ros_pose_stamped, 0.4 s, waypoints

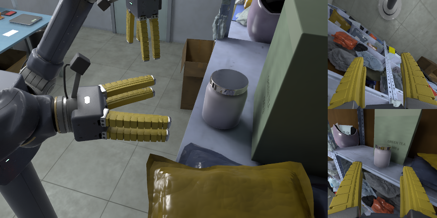R 640 -110 1575, 87 49 -5, 49 -87 0, 96. L 518 150 1540, 0 0 -100, -65 76 0, 89. Camera 733 -470 1888, -18 74 -65, 96 26 3
right_pose: {position: {x: 0.6402, y: -0.1096, z: 1.5754}, orientation: {x: -0.702, y: -0.182, z: -0.666, w: 0.174}}
right_gripper: {position: 0.0960}
left_pose: {position: {x: 0.5178, y: 0.1497, z: 1.5398}, orientation: {x: 0.349, y: -0.937, z: 0.000, w: 0.000}}
left_gripper: {position: 0.0895}

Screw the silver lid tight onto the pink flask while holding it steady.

finished: true
